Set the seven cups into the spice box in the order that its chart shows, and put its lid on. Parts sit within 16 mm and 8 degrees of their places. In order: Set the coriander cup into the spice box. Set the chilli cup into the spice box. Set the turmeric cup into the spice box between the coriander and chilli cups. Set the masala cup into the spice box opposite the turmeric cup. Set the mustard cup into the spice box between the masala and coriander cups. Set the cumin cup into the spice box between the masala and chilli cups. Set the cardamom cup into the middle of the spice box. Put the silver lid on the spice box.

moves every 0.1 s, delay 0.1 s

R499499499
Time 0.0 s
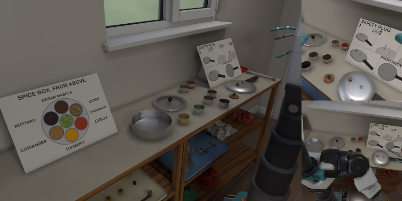C528 R685584590412539529544538582175t500404700i583548700m417548700e747587484

B499504499
B495513497
B490525494
B485537491
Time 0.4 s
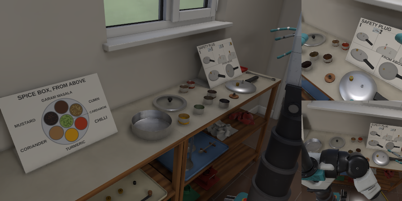C528 R685585587412539529544538581175t500404700i583548700m417548700e747587481

R495495493 B481548488
B478555487
B477558486
B477558486
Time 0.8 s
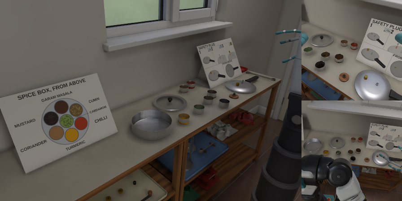C528 R681584563414539532547538580175t500404700i583548700m417548700e740587458

B478555486
B480549487
B483542489
B487532492
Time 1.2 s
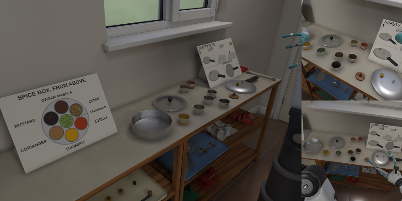C528 R676583538415539536550537578175t500404700i583548700m417548700e731587431

B492520495
hold
hold
hold
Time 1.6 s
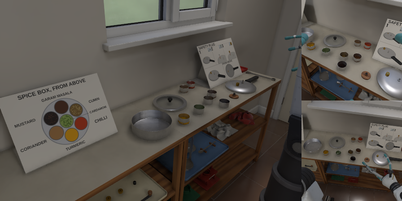C528 R675583530416539537551538577175t500404700i583548700m417548700e727587421

hold
hold
hold
hold
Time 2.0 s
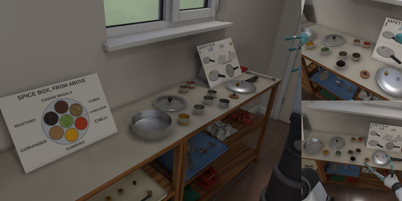C528 R676584532415539537551538577175t500404700i583548700m417548700e728587421

hold
hold
hold
R497500500
R491502504500500499500t500506500i495497500m505497500
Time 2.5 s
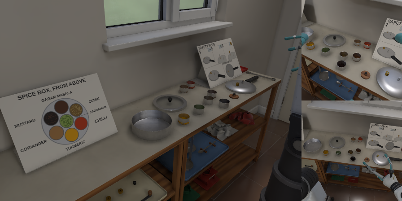C528 R675584531415539537551538577175t500404700i583548700m417548700e727587420

R482507508t500512500i490494500m510494500
R468513516501500497500t500512500i490494500m510494500
R456518522501501496500t500511500i491495500m509495500
R446521528502501495500t500511500i490495500m510495500
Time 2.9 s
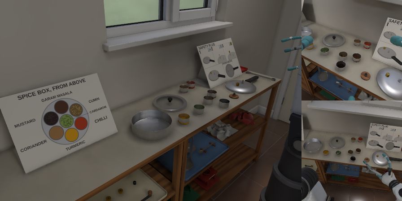C528 R671586533416540537551537577157t500415700i574542700m426542700e727588422

R442522530502501494500t500511500i490495500m510495500
R440521531502501493500t500511500i491495500m509495500
R438519531503502493500t500511500i491494500m509494500
R437516531503502490500t500511500i491494500m509494500
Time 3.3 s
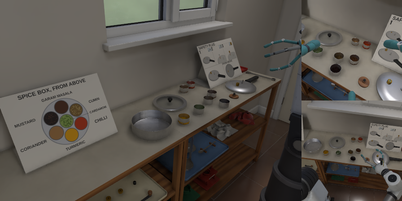C528 R653594544419545538554533578131t500429700i562536700m438536700e725589432

R436513531504502488500t500511500i490494500m510494500
R436508532504502486500t500511500i490494500m510494500
R435505532505502486500t500511500i490494500m510494500
R434501532505503486500t500510500i490494500m510494500
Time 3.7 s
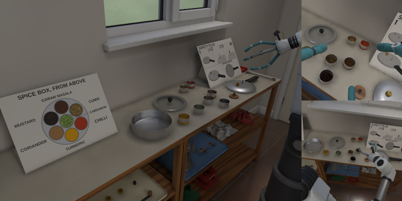C528 R632600555426553541559523578102t500443700i550529700m450529700e724585448

R435499531504503487500t500509499i489494499m511494499
R443497527504502488500t500501500i499500500m501500500
R452496523504502489500t500505499i495497499m505497499
R458495519504502490500t500499500i501501500m499501500e482446553
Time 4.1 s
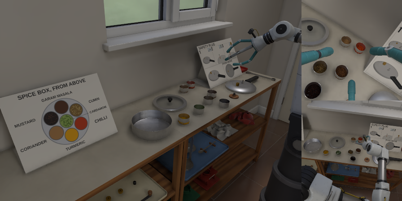C528 R611601567436562545563510577077t500454699i539522699m461522699e721571472

R465495517503502491500e480449546
R472495515503502492500e478465536
R477496513502501493500e476495524
R478497511502501494500
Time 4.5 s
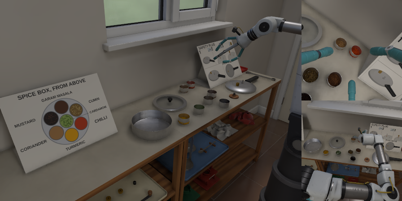C528 R598601575445567549566499576079t500454699i539523699m461523699e712554491

R476497510502501494500
R472497511503501493500
R462497516503502490500
R451497522504502487500
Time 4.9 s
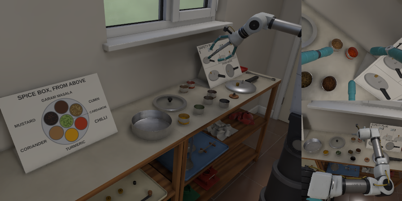C528 R592601579450570551566493575079t500454699i539523699m460523699e703561496

R440497527505502485500
R435496529505502485500
R437496528505502486500
R443496525504502487500
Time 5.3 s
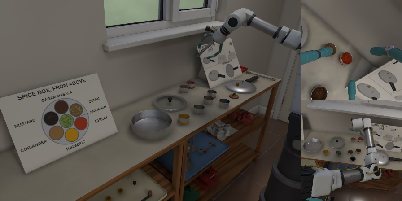C528 R575601588462575554565480573079t500454699i539523699m460523699e677569506

R457497519504502490500
R470498513503502493500
R485498507
hold
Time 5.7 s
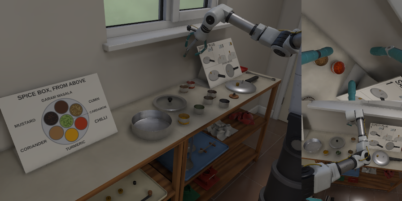C528 R559601596473577558563469571079t500454699i539523699m460523699e654567511

hold
hold
hold
hold
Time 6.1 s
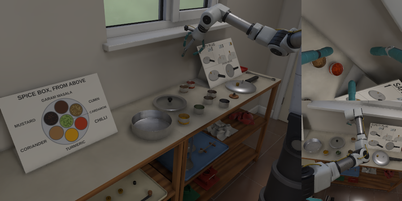C528 R557601597474577559563468570079t500454699i539523699m460523699e652567511

hold
R500497497e498503499
R500497496
hold
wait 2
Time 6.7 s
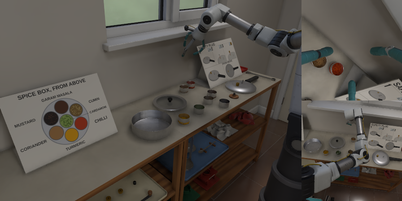C528 R557600597474577559563468570079t500454699i539523699m460523699e652568511

hold
R500500498
R500504498e503499503
R500511498e505501505
R500518499e506506506
R500525499e506513505
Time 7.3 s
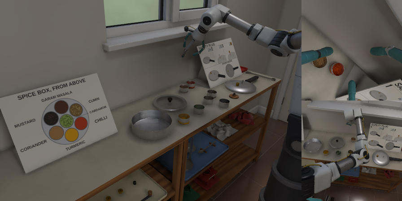C528 R557602597474577559564468570079t500454699i539523699m460523699e653568512

R499530499e505518504
R500531498e505520504
R500530498e504522503
R500528498e503522503
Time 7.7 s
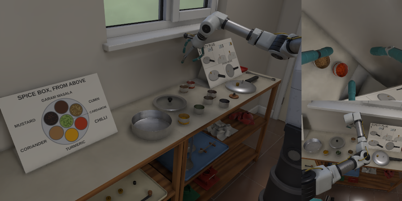C528 R557612597474577559564468570079t500454699i539523699m460523699e654573513

R500526498e502522503
R500525499e502522503
R500524499e502522503
R500523498e502522503
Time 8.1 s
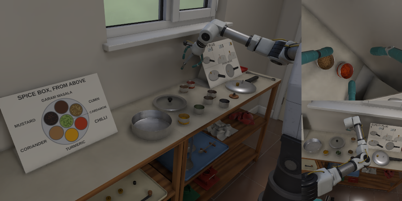C528 R557622597474577559564468570079t500454699i539523699m460523699e655580514

R500523498e502522503
R500523498e501522504
R500524499e501523504
R500523499e501523504
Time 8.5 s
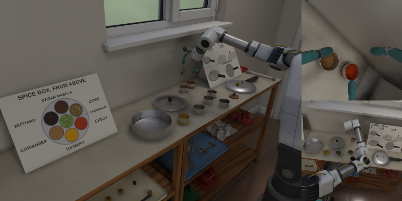C528 R557630597474577559563468570079t500454699i539523699m460523699e656587515

R500523498e502522504
R500523498e502522505
R500524498e502523505
R500523499e502523505
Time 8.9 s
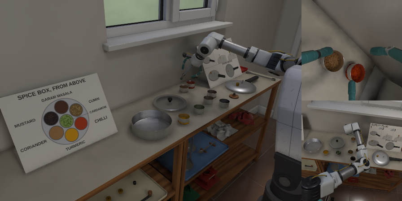C528 R557640597474577559563468570079t500454699i539523699m460523699e657597517

R500520499e502521506
R500514498e502519506
Re502512505
R500501498
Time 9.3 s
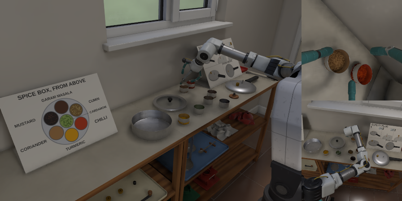C528 R557646597474577559564468570079t500454699i539523699m460523699e658602519

hold
hold
hold
hold
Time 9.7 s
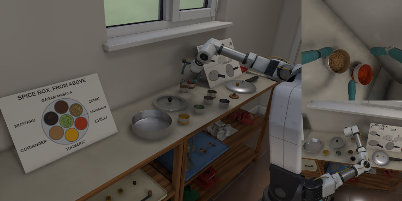C528 R557646597474577559564468570079t500454699i539523699m460523699e658603520

R497505502
R495510506
R493517509
R493521510
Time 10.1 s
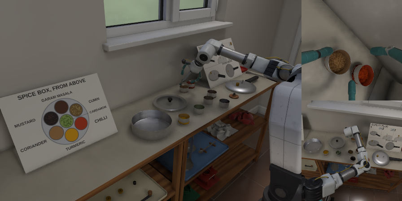C528 R557648598474577559564468570079t500454699i539523699m460523699e657603520

R495521507
R497519504t500503500i498499500m502499500
R499514500t500504500i496497500m504497500
R500508499t500508499i490494499m510494499
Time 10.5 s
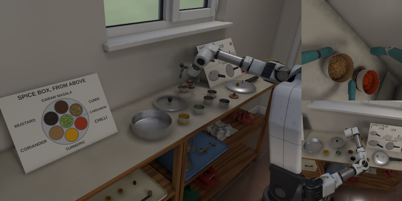C528 R555656601474577558563468570079t500454699i539523699m461523699e654606519

R500503498t500502500i498499500m502499500
Rt500499500i502501500m498501500
Rt500496501i505503501m495503501
Rt500506501i496498501m504498501
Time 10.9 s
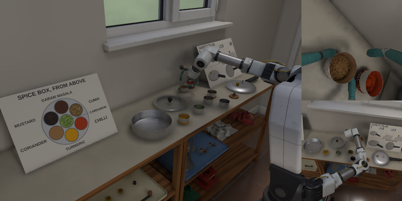C528 R555658601474577559564468570069t500458699i535520699m465520699e654607519

Rt500511500i493496500m507496500
Rt500502500i497498500m503498500
Rt500504498i493496498m508494498
Rt500506498i491495498m511492497
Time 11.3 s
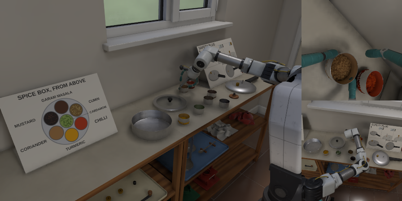C528 R555658601474577559563468570061t500463700i531518699m467520700e654607519

Rt500509498m510493498
R500494498t500510499i493496499m509492498
R500485498m508490498
R499470497m508489498
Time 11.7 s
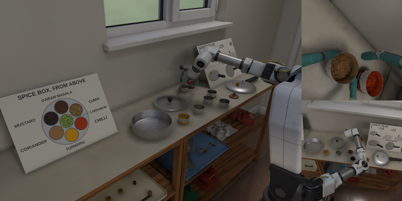C528 R555658601474577559563468570053t500464699i522513698m470521699e654607519

R498455495500502500500m508488498
R492451485500503500500
R484458469500505500500
R476471453500506500500m507487498
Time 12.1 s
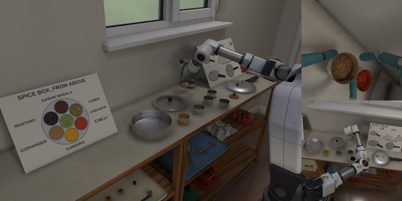C528 R554646600475577559565468569051t500464699i520512697m470521699e654602520

R472482443500506499500
R470489439500506499500
R469493437500506500500
R469494437500506500500
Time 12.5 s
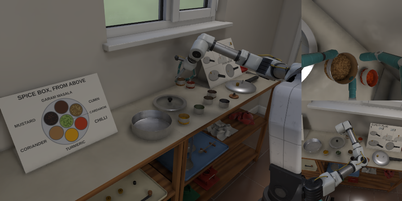C528 R544638581479577561569468564051t500464699i520512697m469520699e644601521

R469495437500506500500
R469497437500506500500e461495497
R468498437500505500500e460482499
R468498437500505500500e458471499
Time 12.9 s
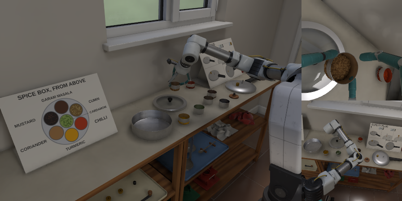C528 R535638563483577562573468560051t500464699i520512697m469519699e635601521

R469500437500505499500e455466497
R469501437499506499500e452464493
R470502437499505499500e450463489
R470502437499505500500e447462484
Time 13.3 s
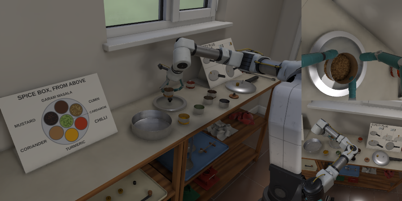C528 R524638542487576563577468555051t500464699i520512697m469519699e619591520

R470504438500505500500e446465479
R471504440500505500500e447471475
R473505444500505500500e450478473
R477504453499504500500e459484475
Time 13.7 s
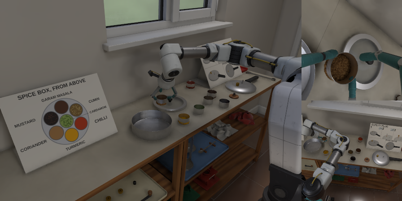C528 R514639521491576564580468551051t500464699i520512697m469519699e601579513

R483503465499503500500e470485480
R490501478e482487487
R496500488
hold
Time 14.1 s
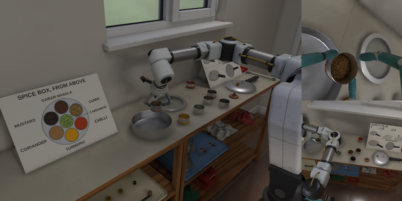C528 R507641508493577564582468547051t500464699i520512697m469519699e589573506

hold
hold
hold
hold
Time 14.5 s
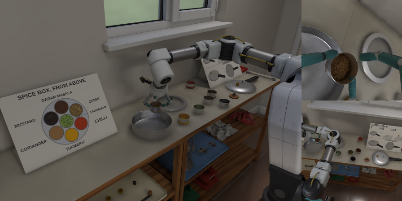C528 R507641507493577564582468547051t500464699i520512697m469519699e588572506

hold
R499506498
R498514497
R498524497
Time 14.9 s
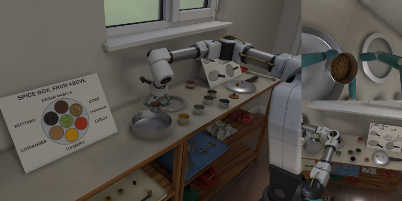C528 R507641507493577564582468548051t500464699i520512697m469519699e588572506

R499529498
R500529499
R500527500
R500522499
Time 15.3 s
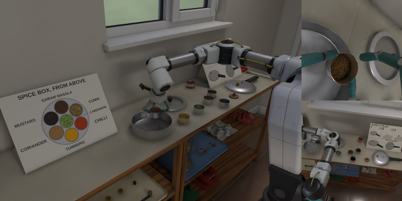C528 R506650507493577564582468547051t500464699i520512697m469519699e587577505

R500517499t500506499m506491498
R501510499t500502500m502497500
Rt500499500i501500500m499500500
R500500498t500499500i501501500m499501500
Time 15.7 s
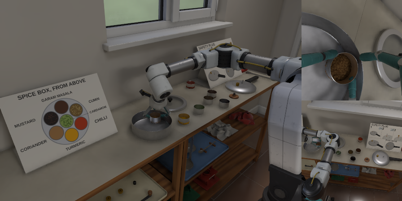C528 R506657507493577564582468547052t500463699i520512697m468520699e586580505

Rt500498500i502501500m498501500
Rt500498500i503502500m498501500
Rt500494500i507504501m495502500
Rt500495500i513507501
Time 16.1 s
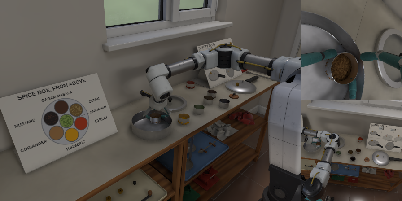C528 R506658507493577564582468548056t500461699i522513697m466521700e586581505

Rt500498500i512507502m498500500
hold
Ri504502501
Rm500499500
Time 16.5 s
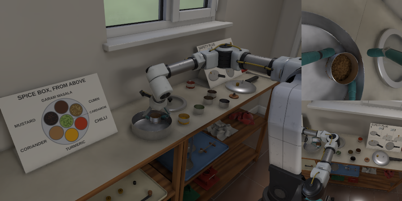C528 R506658507493577563582468548072t500458699i536521699m463522700e586581505

Rm500499500
hold
R500499499
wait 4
R500499499
hold
hold
R500490499
R500479499
R501463501501499500500
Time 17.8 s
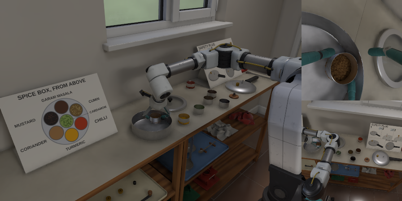C528 R506656507493577563582468548072t500458699i536521700m463521700e586580505

R504454505502497501500t500497500i503502500m498501500
R513457520503495501500t500496500i504502500m497502500
R523468535503493501500
R530481548503493501500
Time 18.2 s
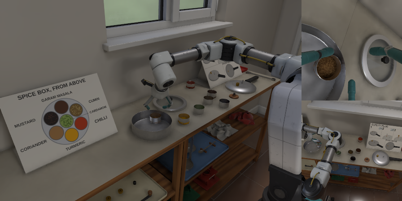C528 R508643511490575565580468550078t500454699i539522700m461522700e590573507

R534489554502493501500
R534494556502494500500
R534495556502494500500
R534497557503494500500
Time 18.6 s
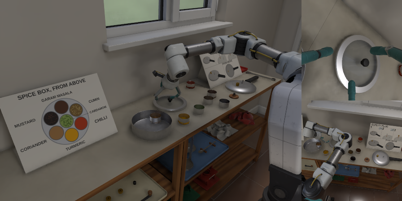C528 R519639530484574566576467556079t500454699i540523700m460523700e609569517

R534498557503493501500
R535499556503493501500
R535500556503494501500
R535501556503494501500
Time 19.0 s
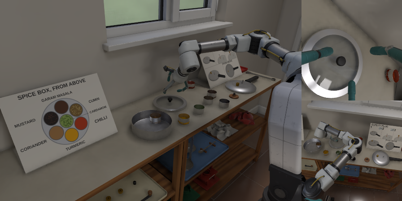C528 R531639549478571566572466560079t500454699i540523700m460523700e629569522

R535502557502494501500
R535503557502494501500
R535503557502494501500
R534504556503493501500e544508497
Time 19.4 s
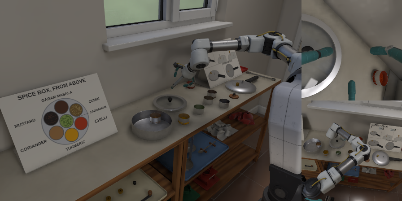C528 R543640569473570566568465564079t500454699i540523700m460523700e647571524

R534505556503493501500e542505495
R534506556503493501500
R535507556503494501500
R535508556503494501500
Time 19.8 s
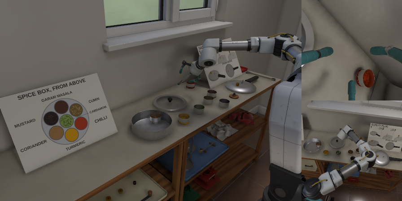C528 R554642588467568566563464568079t500454699i540523700m460523700e662573522

R534509556503494501500
R532508553502494502500
R528508547502495502500
R522506535502496501500
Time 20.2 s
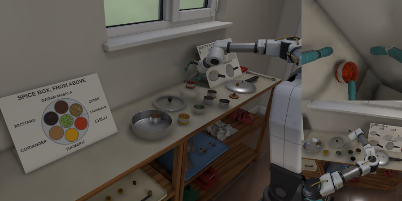C528 R566646609462566565558463572079t500454699i540523700m460523700e671577520

R515503524
R508500512
hold
hold
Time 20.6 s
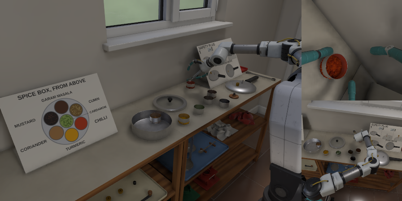C528 R570647615460565565557462573079t500454699i540523700m460523700e672578520

R500499498
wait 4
R500498497
hold
hold
hold
R498503501
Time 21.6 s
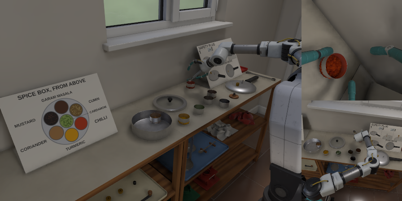C528 R570647615460565565557462573079t500454699i540523700m460523700e672578520

R496508503
R495515505
R495519505
R497519503
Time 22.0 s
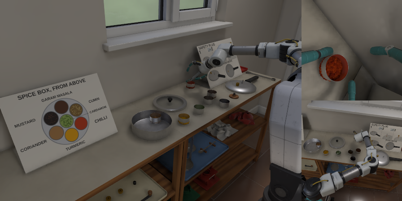C528 R569651617460565565557462573079t500454699i540523700m460523700e670579520

R498517500t500503500i498499500m502499500e492506502
R500512499t500504500i495497500m505497500e495504501
R500506498t500502500i498499500m502499500e498503500
R500502498t500503500i495498500m505497500e498503500
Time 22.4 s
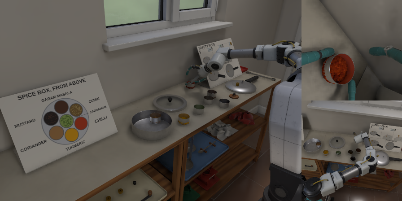C528 R569656618460565565557462573073t500457699i537521700m463521700e667581521

Rt500499500i501501500m499501500e497502501
hold
Rt500503500i498499500m502499500
Rt500509500i494496500m506496500
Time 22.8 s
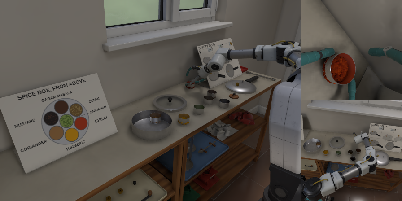C528 R569657618460565565557462573073t500456699i537521700m463522700e667581521

Rt500501500i498499500m502499500
Rt500505500i493496499m507496499
R500497498t500507499i490494498m511493498
R500489498t500509499i489494498m512493498
